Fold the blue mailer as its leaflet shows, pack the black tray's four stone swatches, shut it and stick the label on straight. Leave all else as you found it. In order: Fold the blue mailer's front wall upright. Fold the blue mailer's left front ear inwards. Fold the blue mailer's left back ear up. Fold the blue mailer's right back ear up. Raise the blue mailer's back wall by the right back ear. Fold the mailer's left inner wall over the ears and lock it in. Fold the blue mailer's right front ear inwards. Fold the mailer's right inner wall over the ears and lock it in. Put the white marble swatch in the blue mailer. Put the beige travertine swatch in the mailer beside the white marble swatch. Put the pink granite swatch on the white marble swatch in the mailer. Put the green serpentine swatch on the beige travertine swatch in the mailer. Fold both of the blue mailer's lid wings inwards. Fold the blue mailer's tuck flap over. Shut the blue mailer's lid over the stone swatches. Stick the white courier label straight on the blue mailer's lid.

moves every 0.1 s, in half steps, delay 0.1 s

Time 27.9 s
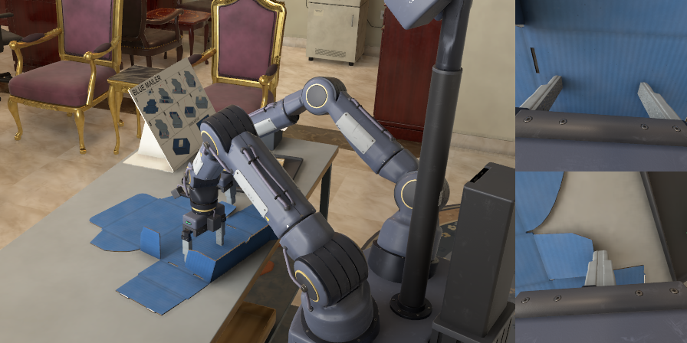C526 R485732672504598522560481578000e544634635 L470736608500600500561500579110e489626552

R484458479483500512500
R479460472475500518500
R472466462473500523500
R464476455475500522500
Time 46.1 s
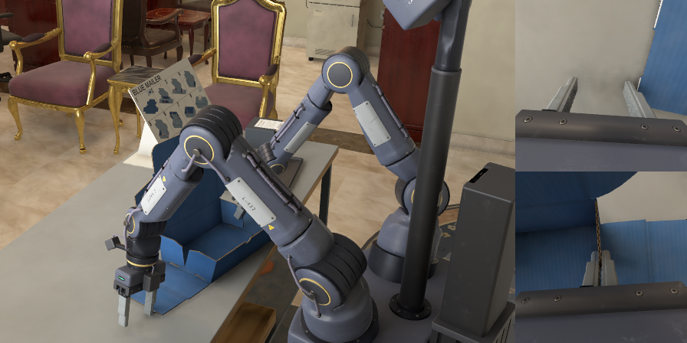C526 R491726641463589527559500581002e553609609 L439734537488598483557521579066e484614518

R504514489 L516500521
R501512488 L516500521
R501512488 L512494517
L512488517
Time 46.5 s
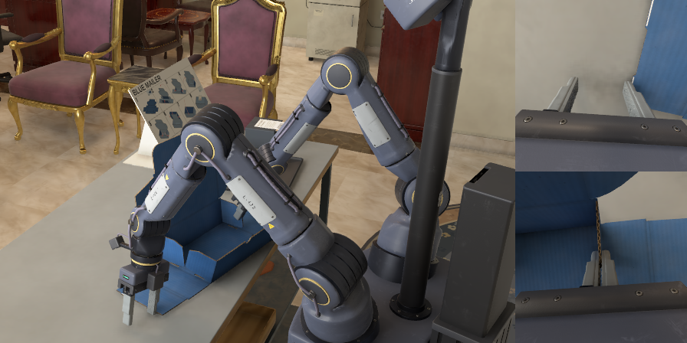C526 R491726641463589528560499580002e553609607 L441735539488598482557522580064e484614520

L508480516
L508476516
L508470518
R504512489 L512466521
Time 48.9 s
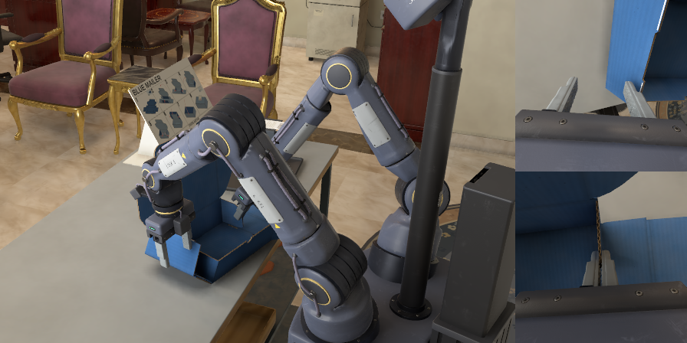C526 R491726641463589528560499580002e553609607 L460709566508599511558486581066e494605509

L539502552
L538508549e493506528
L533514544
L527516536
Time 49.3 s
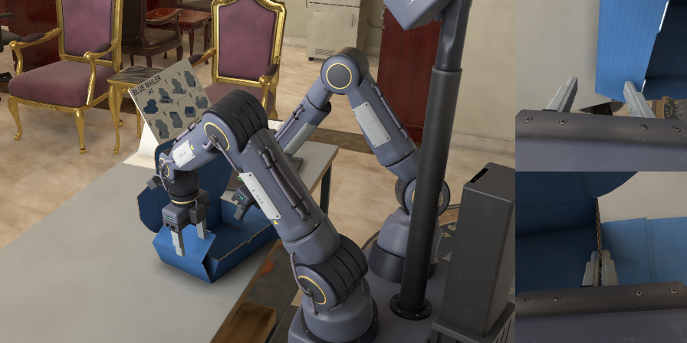C526 R491726641463589528559499580002e553609608 L467709577508599511558486581066e494605515

L516512521
hold
hold
hold
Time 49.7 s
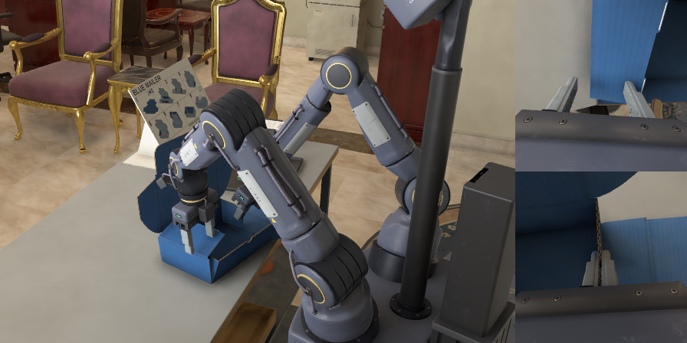C526 R491726641463589528559499580002e552609607 L471712582508599511558486581066e493606518

L511512506485498507500
L521522512472498511496
L521530517470500503500
L514532511477500488492
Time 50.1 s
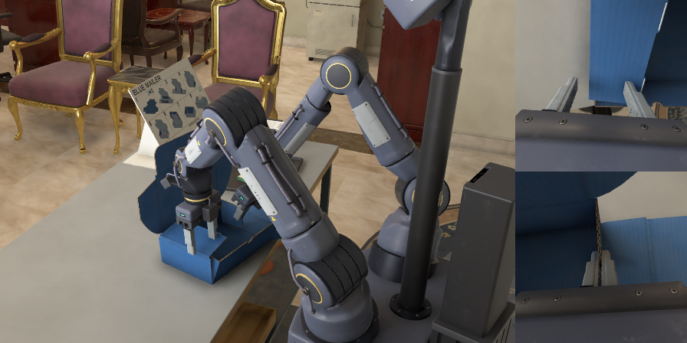C526 R491727641463589528559500581002e552609608 L473714583505600503557495582066e494607524

R505510496 L506538504483500482500
L503548497485500481500
L502548495488500488500
hold
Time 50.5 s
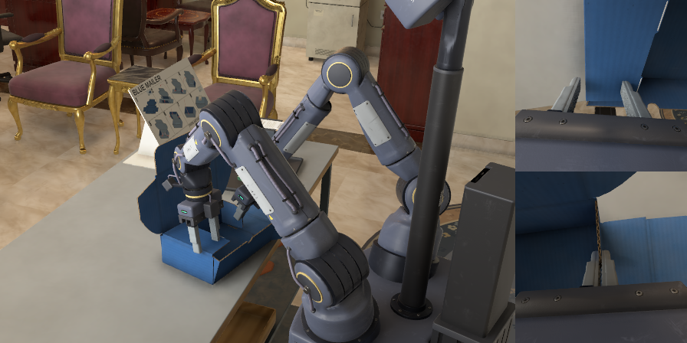C526 R491726641463589527559500581002e552609609 L474715585515599493557497582058e490612532

hold
hold
hold
hold
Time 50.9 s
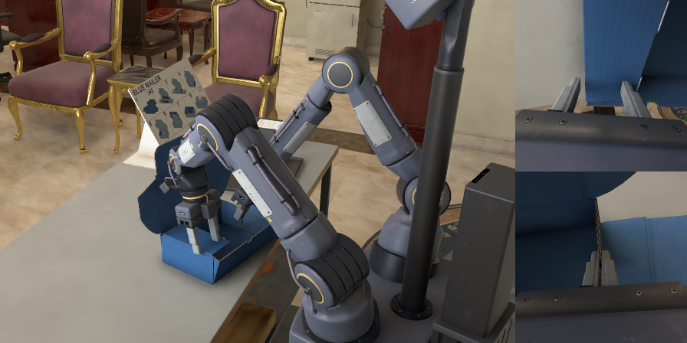C526 R491726641464589527559500581002e553609610 L474716585519598493558495582058e489613531

hold
hold
hold
hold
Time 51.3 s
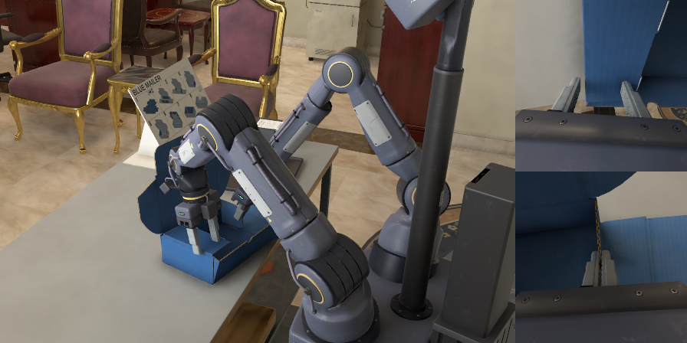C526 R491726641464589527559500581002e553609610 L474716586519598493558495582058e489613532

hold
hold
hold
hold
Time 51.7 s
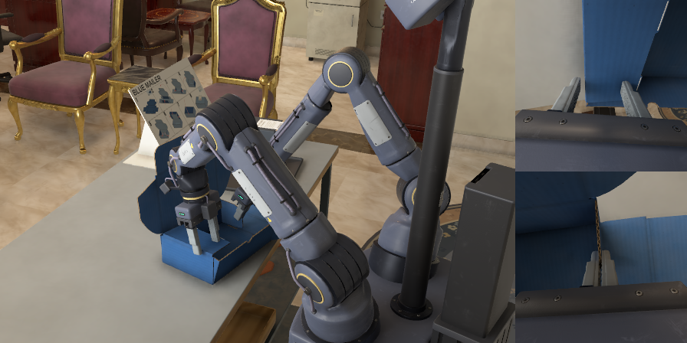C526 R491727641464589527559500581002e553609610 L474716586518598493558495582058e489614532

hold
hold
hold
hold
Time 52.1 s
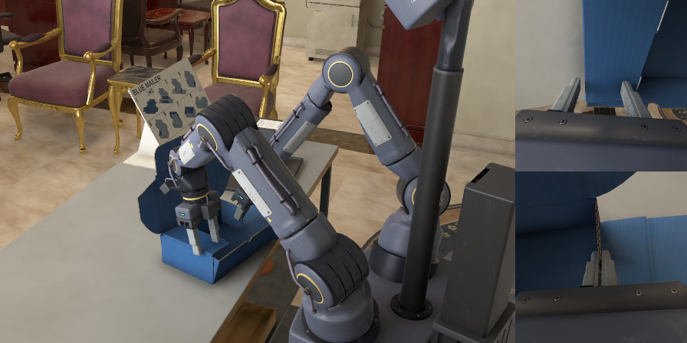C526 R491727641464589527559500581002e553609610 L474717585518598493558495582058e489614532

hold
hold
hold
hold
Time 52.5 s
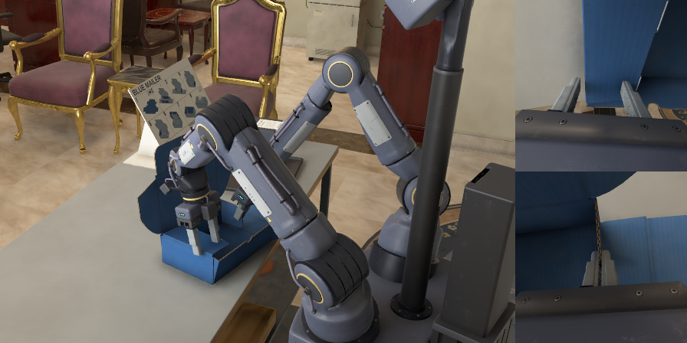C526 R491727641464589527559500581002e553609610 L474717585518598492558496582058e489614532

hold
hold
L499522489498498505504
L497512484506496508508
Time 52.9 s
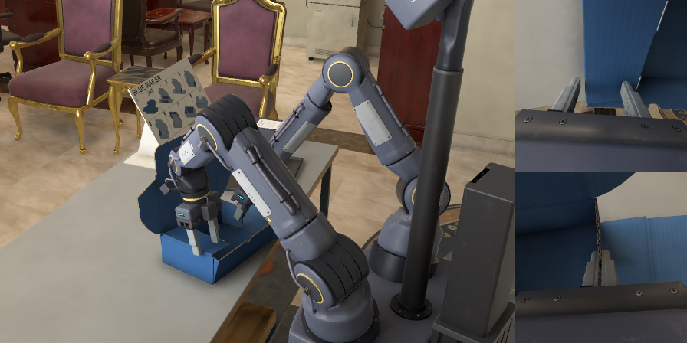C526 R491727641464589527559500581002e553609610 L474717585518598492558496582058e489614532

L494500483511496510500
L493486479514498511516
L495472480518498511500
L496466482518496511509
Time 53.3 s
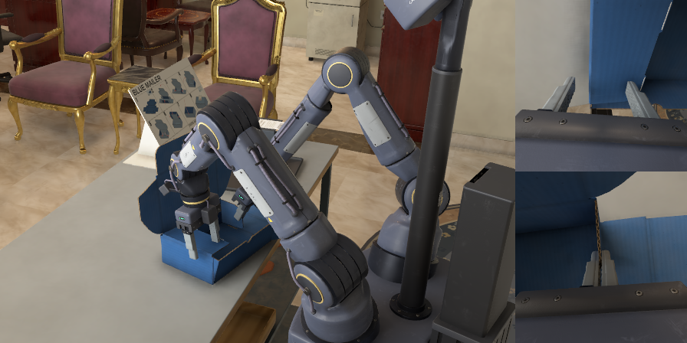C526 R491727641463589527559500581002e553609609 L473716583513599502556491582075e491610526

L493474485509484509500
L492484488497472508510
L493490490490466507500
L495494489489464505509
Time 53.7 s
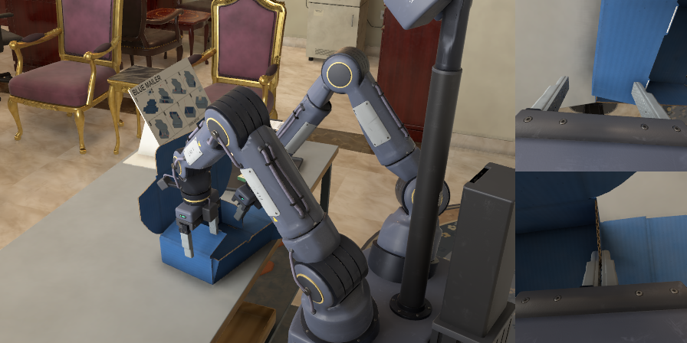C526 R491727641463589527559500581002e553609609 L472711580506599510548489587094e496605519

L496496491493464503500
L498498492496464502506
L502500490500462500500
L506502493503462501500
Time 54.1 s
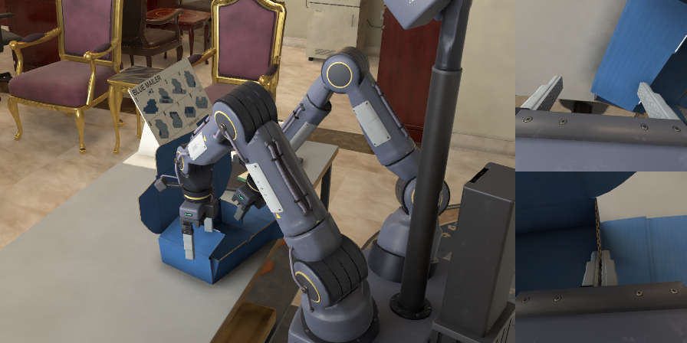C526 R491727641463589527559500581002e553609609 L471710578502600505525495597109e499603520

L508504494504462500500
L510504498504462500500
L513504499504464500500
L514502502504462500500
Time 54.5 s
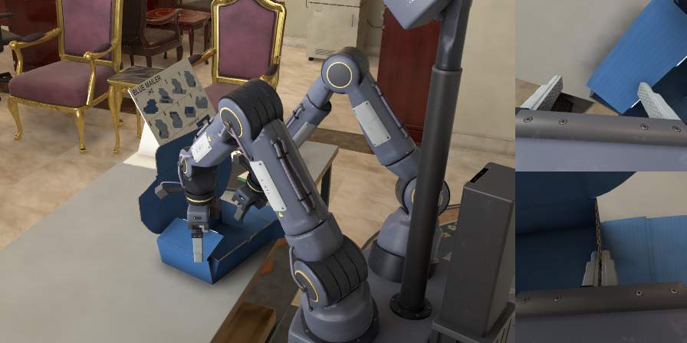C526 R491727641463589527559500581002e553609609 L472710577500600508498492600109e501602520

L518502505505462502500
L518502505503462503500
L519502507503464501500
L517502508505464502494
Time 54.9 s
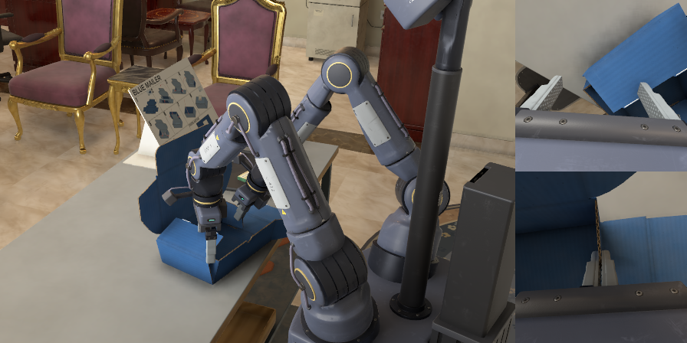C526 R491727641463589527559500581002e553609609 L475711578496599511472489595109e505600521

L517504508508464503500
L515508509512468508489
L512512512518472511500
L507514515523478516500
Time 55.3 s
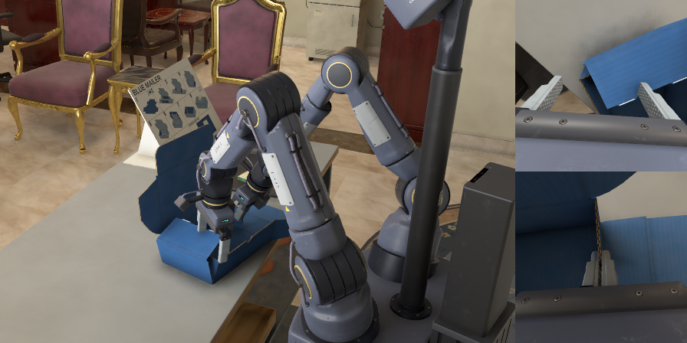C526 R491727641463589527559500581002e553609609 L478712580491598515449482584109e510598522

L504514514524482518500
L504514514524484518500
L504508509517488512500
hold
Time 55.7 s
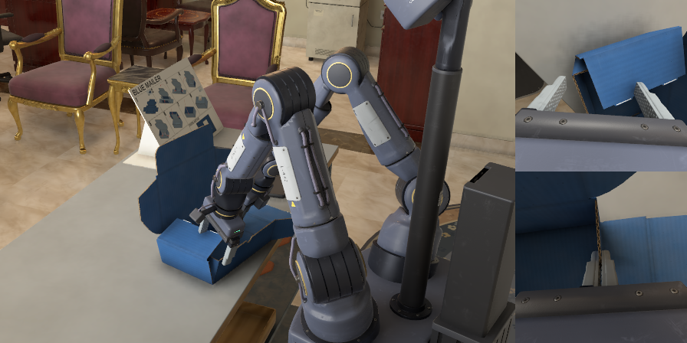C526 R491727641463589527559500581002e553609609 L479715583476593529441463572098e517597526

hold
hold
hold
L495498504499508498477
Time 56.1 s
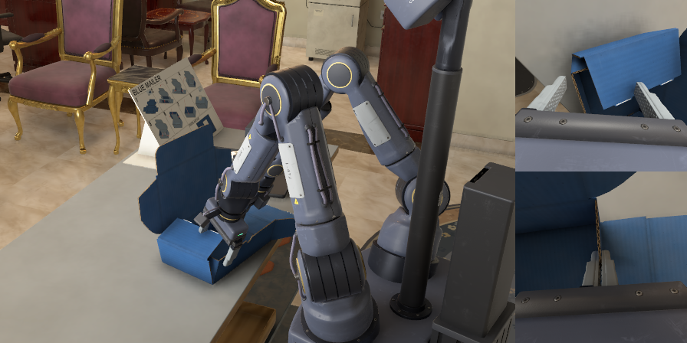C526 R491727641463589527559500581002e553609609 L479715583473591531440459569098e519597528

L491498509499516498476
L488498508500520500500
L493500508501520502500
L498504505491520495490
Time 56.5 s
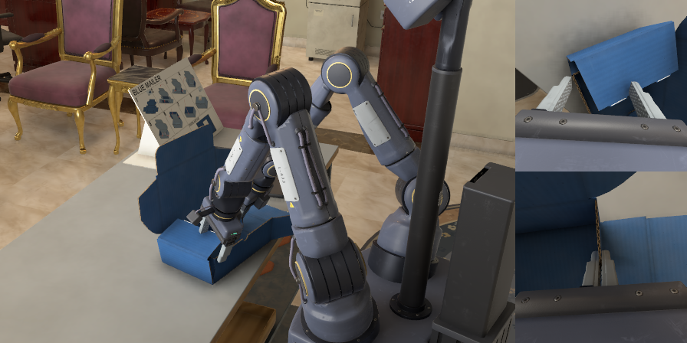C526 R491727641463589527559500581002e553609609 L477715585477592533446460574082e514598525

L501510506480520489496
L503518505473516484500e451526514
L503524503470510483497e457528531
L500526500474502486500
